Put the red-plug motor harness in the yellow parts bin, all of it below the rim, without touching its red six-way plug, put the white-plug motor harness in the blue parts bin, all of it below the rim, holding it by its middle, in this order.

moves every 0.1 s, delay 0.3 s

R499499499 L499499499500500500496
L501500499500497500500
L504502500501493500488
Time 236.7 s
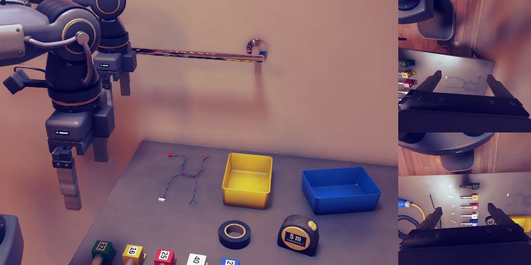C530 R458602391500600500514500599110e396535343 L456613475500600500514500599110e381536460

L508505500502487499500
L511507500502483499480
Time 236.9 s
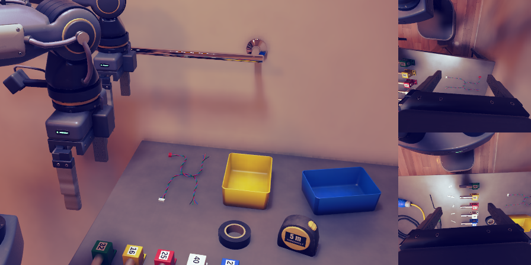C530 R458602391500600500514500599110e396535343 L456613475500600500513500599110e381536460

L513507500502481499500
L514507501502480499481
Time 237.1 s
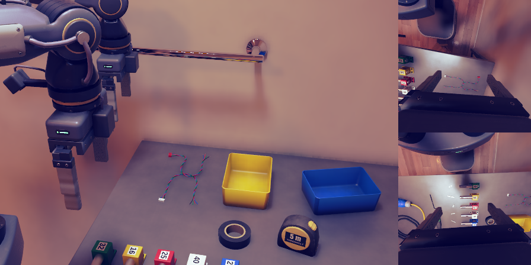C530 R458602391500600500514500599110e396535343 L457614475500600501507499600110e382536460

L513507500502480499500
L512508500502480499492
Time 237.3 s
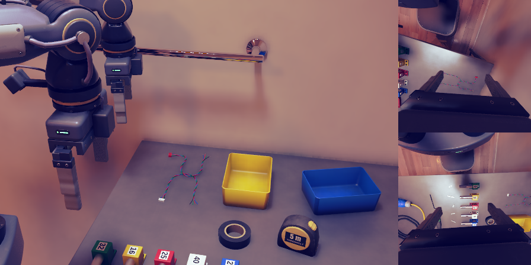C530 R458602391500600500514500599110e396535343 L461616475500600503490497599090e386536461

L513508500503480498500
L513507501503480498493
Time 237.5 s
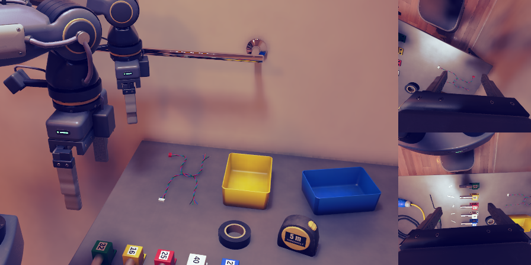C530 R458602391500600500514500599110e396535343 L464617475500600504476496597082e389536462

L513507500502480498500
L513507501502481498491
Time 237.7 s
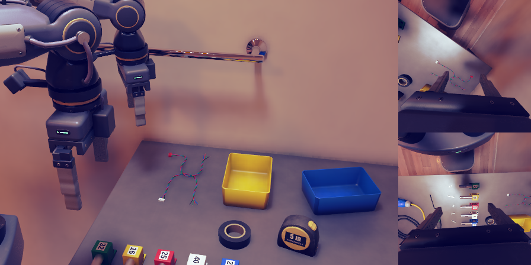C530 R458602391500600500514500599110e396535343 L466619476500600505465495594074e391536462

L513508501502481498500
L513508500502480497493
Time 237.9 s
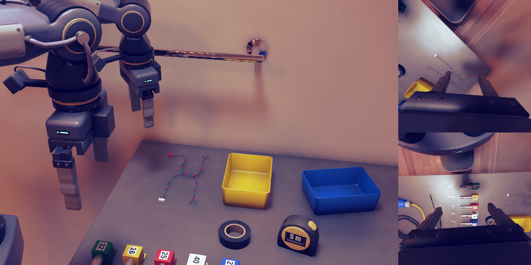C530 R458602391500600500514500599110e396535343 L470621476501600508449494586067e396537463

L513507500502480497500
L513507500502481497492
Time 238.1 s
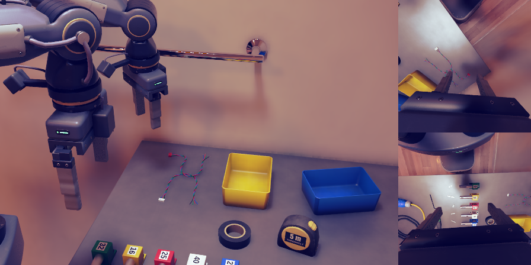C530 R458602391500600500514500599110e396535343 L472622476501600509440493579058e397537463

L514507500502481497500
L513507501502481497492
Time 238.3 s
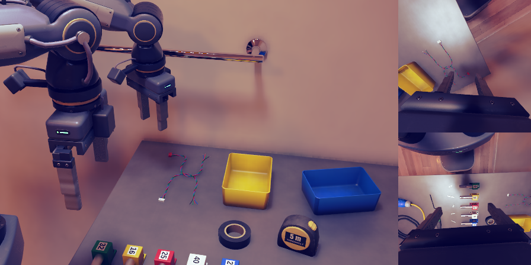C530 R458602391500600500514500599110e396535343 L475624476501599510428494570051e400538464

L513509501502480497500
L513510501502480497492
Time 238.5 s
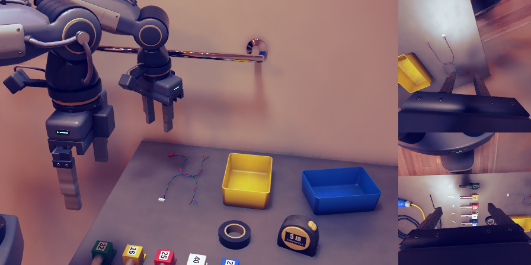C530 R458602391500600500514500599110e396535343 L479626477502599512417495556043e405539464

L513517502502481497500
L513527504502482496500
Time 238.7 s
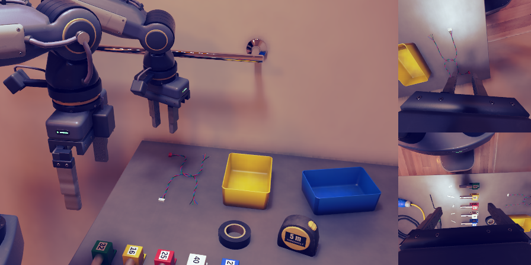C530 R458602391500600500514500599110e396535343 L482628477502599514410496543035e409540464

L510533505502486497500
L506534505501491498500
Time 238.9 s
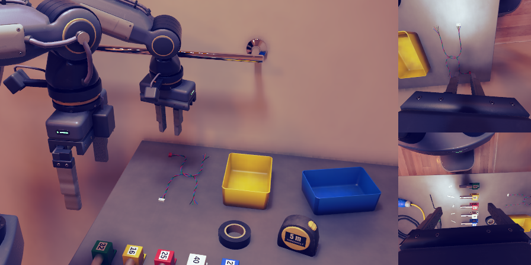C530 R458602391500600500514500599110e396535343 L485632477502599515405497530027e413542464

L503526504
L500517502500499499500
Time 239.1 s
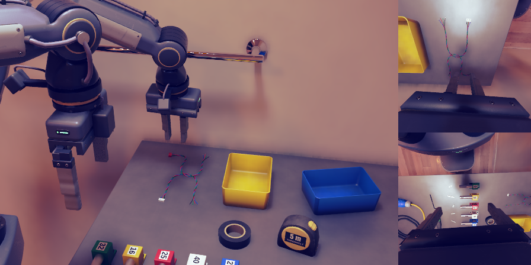C530 R458602391500600500514500599110e396535343 L488639479502599517402499519027e418544464

L499508501
hold
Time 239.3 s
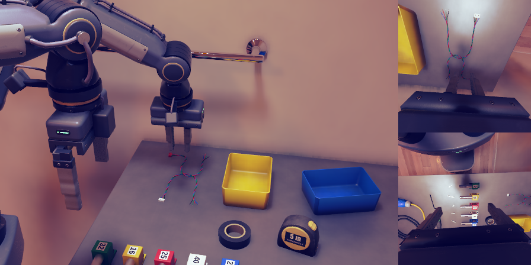C530 R458602391500600500514500599110e396535343 L489645480502599517401499515027e421546464

hold
hold
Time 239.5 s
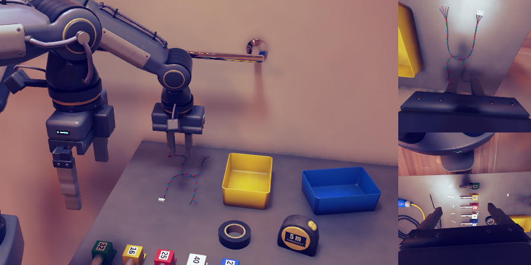C530 R458602391500600500514500599110e396535343 L489648480502599517401500515027e422546465

L499499499
hold
L498498498
hold
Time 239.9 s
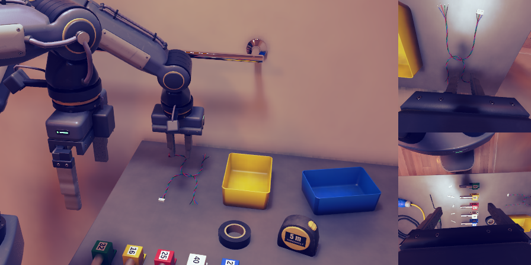C530 R458602391500600500514500599110e396535343 L489648480502599517401500515027e422546465

hold
hold
L499506501
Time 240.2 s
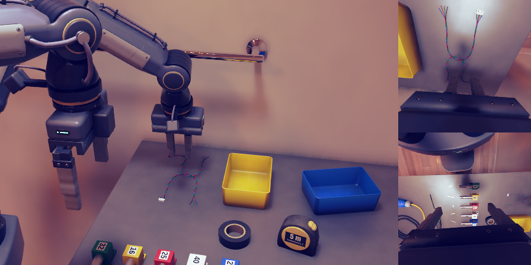C530 R458602391500600500514500599110e396535343 L489648480502598517401500515027e422546465

L500513502
L500518503
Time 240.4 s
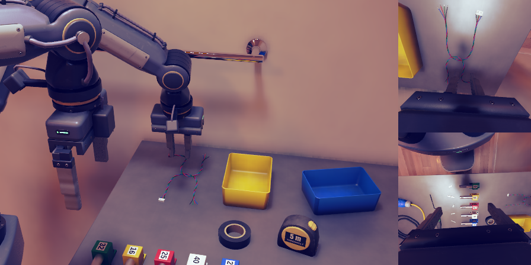C530 R458602391500600500514500599110e396535343 L489648480502598517401500515027e422546465

L500519503
L499516501
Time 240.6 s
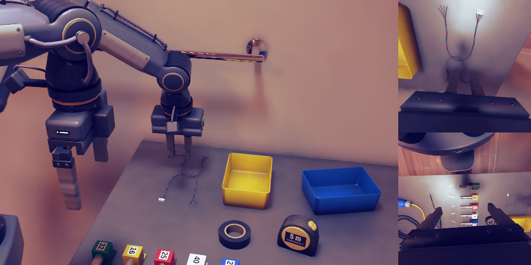C530 R458602391500600500514500599110e396535343 L489650480502599517401500515027e424547465

L499509500
L499503500
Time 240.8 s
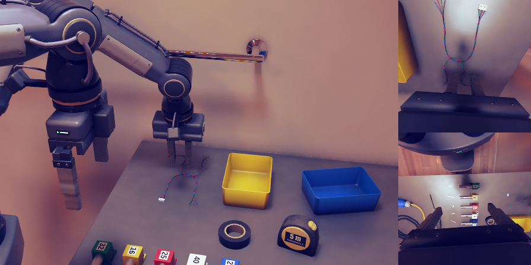C530 R458602391500600500514500599110e396535343 L489655481502599517401500515027e426548465

hold
hold
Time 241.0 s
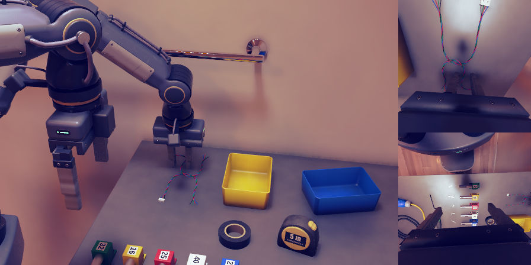C530 R458602391500600500514500599110e396535343 L489657481502599517401500515026e427549465

L499502500500500500474
hold
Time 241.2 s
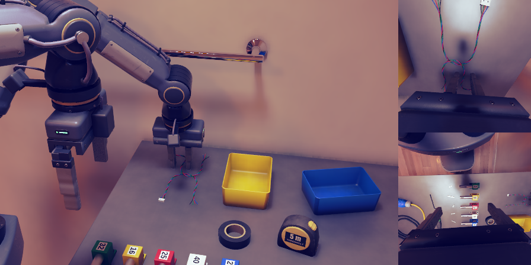C530 R458602391500600500514500599110e396535343 L489657481503599517401500515027e427549466

hold
hold
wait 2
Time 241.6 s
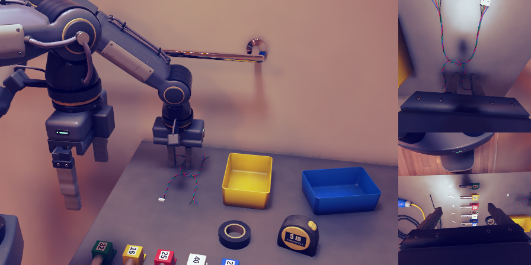C530 R458602391500600500514500599110e396535343 L489657481503599517401500515027e427549466

hold
hold
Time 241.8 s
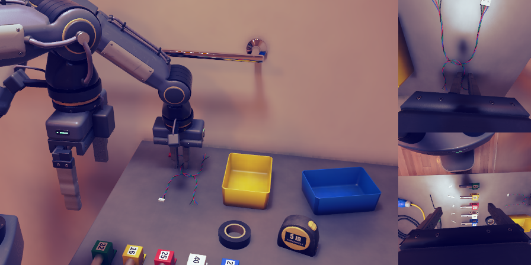C530 R458602391500600500514500599110e396535343 L489657481503599517401500515002e427549466

hold
hold
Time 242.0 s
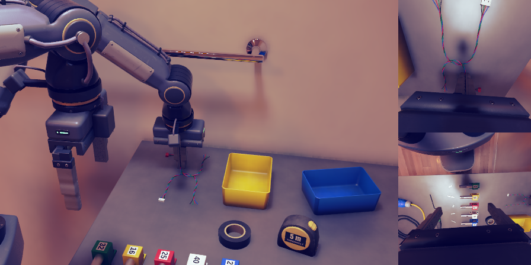C530 R458602391500600500514500599110e396535343 L489657481503599517401500515001e427549466

hold
L498490498
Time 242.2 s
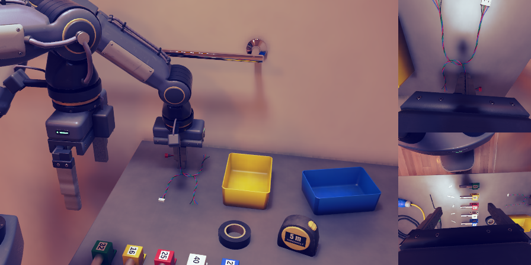C530 R458602391500600500514500599110e396535343 L489657481503599517401500515001e427549466

L498476495
L500459491500499500500
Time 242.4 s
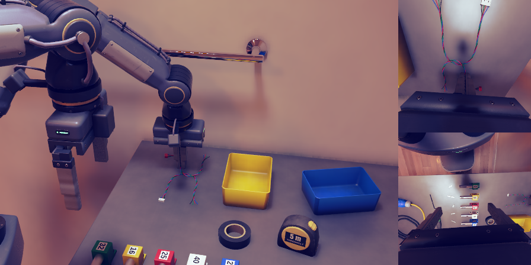C530 R458602391500600500514500599110e396535343 L489657481503599517401500515001e427549466

L501449488499498500500
L504445486498497500500
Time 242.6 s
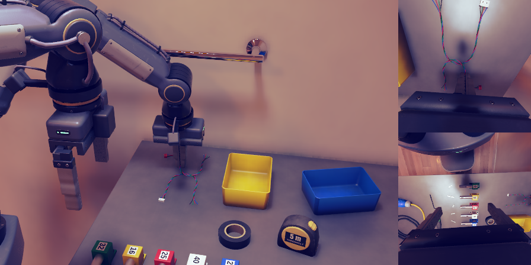C530 R458602391500600500514500599110e396535343 L489653481502599517401500515001e425548465

L508443484497496500500
L516447481497495500500e498498498
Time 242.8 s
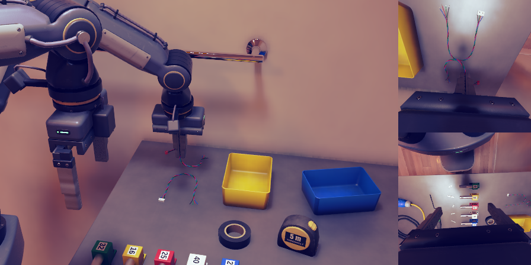C530 R458602391500600500514500599110e396535343 L489642479502599516401500514001e420545464

L524455478496493500500
R499500499 L536468476495492500500
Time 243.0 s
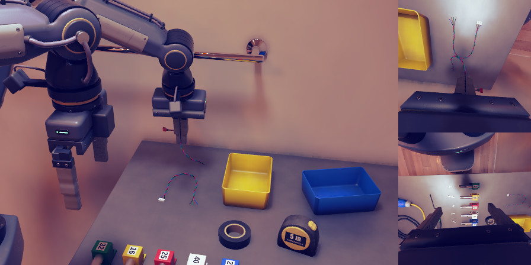C530 R458602391500600500514500599110e396535343 L491630475502599514401501511001e417543463

L545481473494492500500
L548492474495492500500
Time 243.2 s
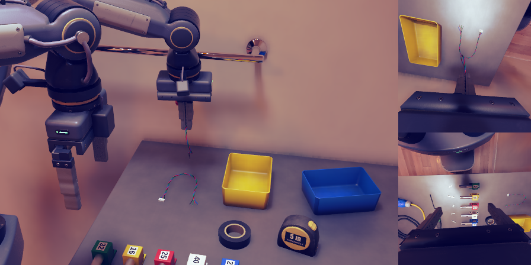C530 R458602391500600500514500599110e396535343 L496620471502599512400501506001e419543462

L546497476495492500500
L537500481496494500500
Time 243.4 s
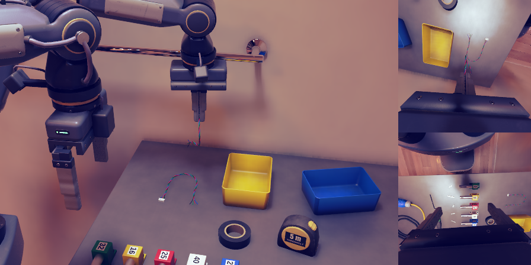C530 R458602391500600500514500599110e396535343 L505616466501600507400501501001e427547460

L530500485497495500500
L520499489498496500500
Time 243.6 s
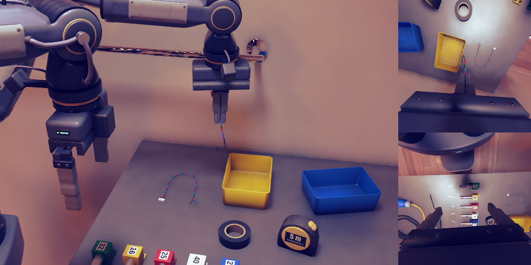C530 R458602391500600500514500599110e396535343 L513615462500600505400501496001e432549459

L511499493
L504499496
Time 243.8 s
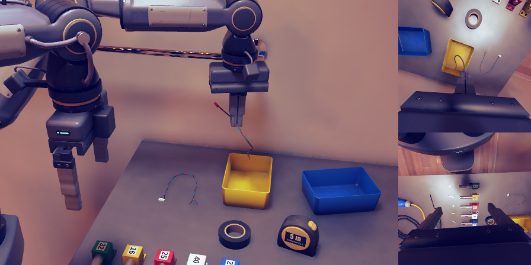C530 R458602391500600500514500599110e396535343 L522616458500600501400500491001e443558455

hold
hold
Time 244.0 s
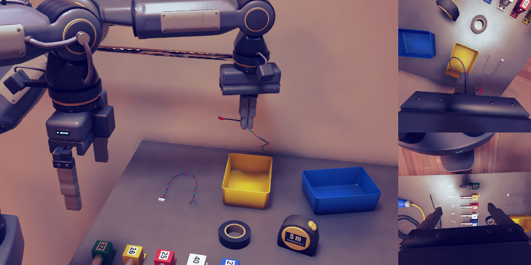C530 R458602391500600500514500599110e396535343 L525615456499600500401499489001e446560454

hold
hold
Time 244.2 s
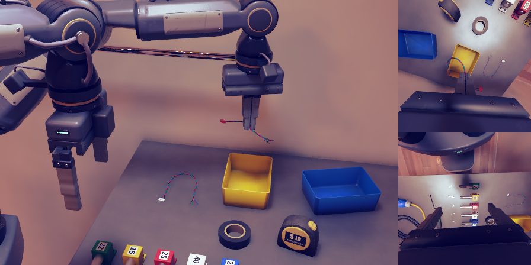C530 R458602391500600500514500599110e396535343 L525616456500600500401500489001e447561453

hold
hold
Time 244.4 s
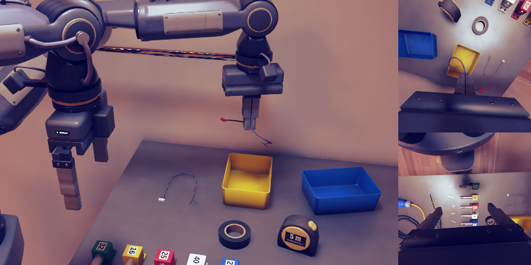C530 R458602391500600500514500599110e396535343 L525616456500600500401500489001e447561453

hold
hold
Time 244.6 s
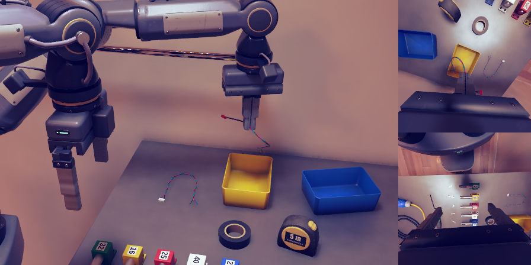C530 R458602391500600500514500599110e396535343 L525616456500600500401500489001e447560453

hold
hold
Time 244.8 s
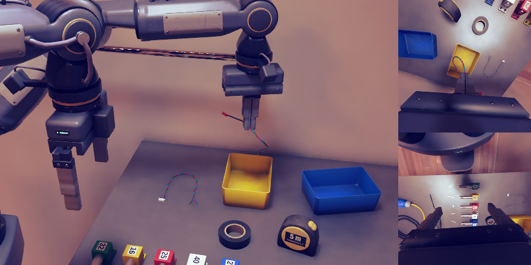C530 R458602391500600500514500599110e396535343 L525616456500600500401500489001e447560453

hold
hold
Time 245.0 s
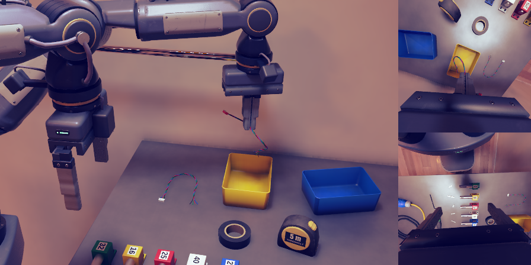C530 R458602391500600500514500599110e396535343 L525616456500600500401500489001e447560453

L501504499500505501500
L502509499501510501500
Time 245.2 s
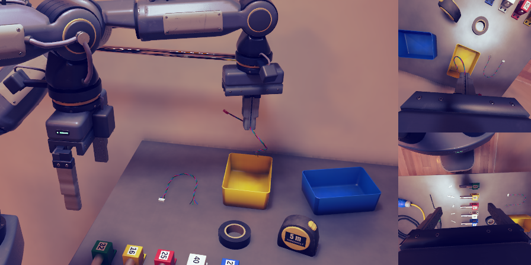C530 R458602391500600500514500599110e396535343 L525616456500600500401500489001e447560453

L502513499502514502500
L502514499503516502500
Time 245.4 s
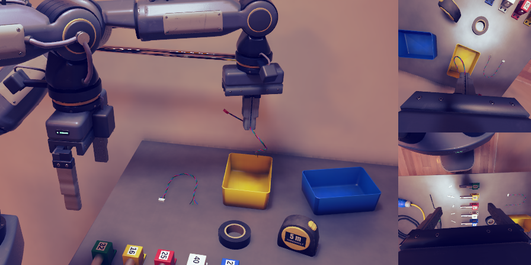C530 R458602391500600500514500599110e396535343 L526616456499600500400499492001e447561453

L502516498502517502500
L502517498501517501500
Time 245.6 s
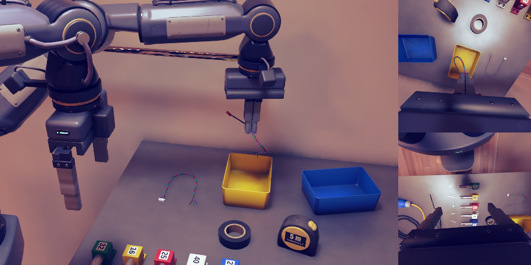C530 R458602391500600500514500599110e396535343 L526619456498600502400498502001e449563453

L501517499500517501500
L500516498499517500500
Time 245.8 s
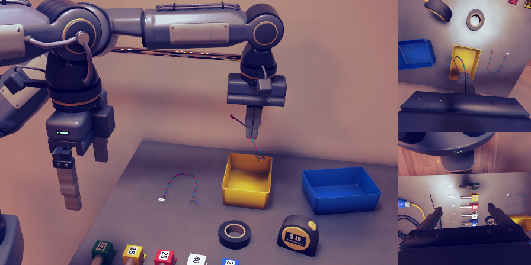C530 R458602391500600500514500599110e396535343 L527622456497600504401497511001e450563453

L500518498498518499500
L499519497498518499500
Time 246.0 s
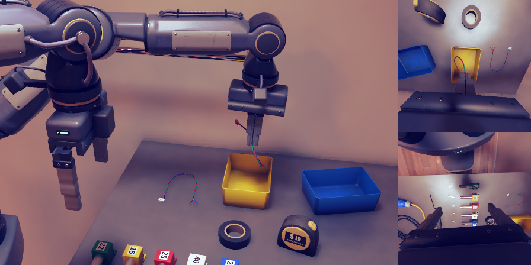C530 R458602391500600500514500599110e396535343 L528626456497600504404495526001e451565453

L498520498499518499500
L496520498499517499500
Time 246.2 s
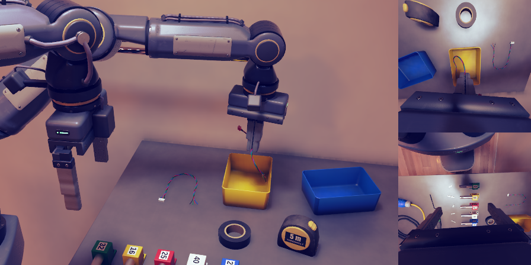C530 R458602391500600500514500599110e396535343 L528630455497600503408496539001e451566454

L494521499499518499500
L493521499499518500500
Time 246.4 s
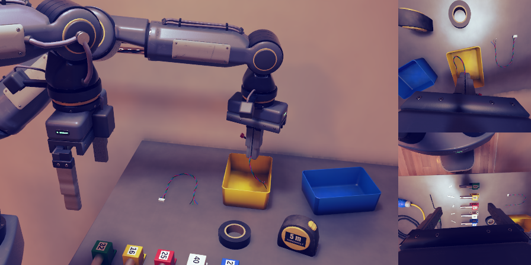C530 R458602391500600500514500599110e396535343 L528634455498600503412497547001e451566455

L492521500499518500500
L492521500499518499500e498504512
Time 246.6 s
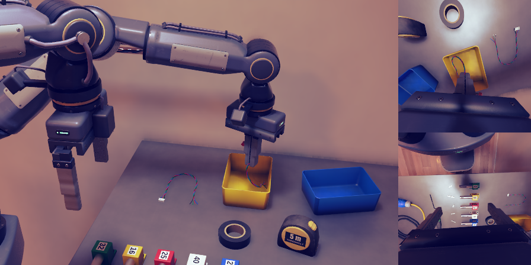C530 R458602391500600500514500599110e396535343 L527639455499600502421498561001e450566457

L491521501499518499500
L491521501499517499500
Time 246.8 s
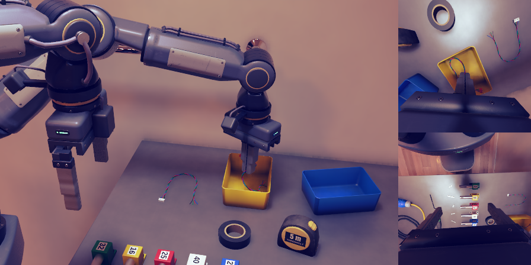C530 R458602391500600500514500599110e396535343 L526643455499600502427498569001e450566458

L493516500500514500500
L495512499500510500500
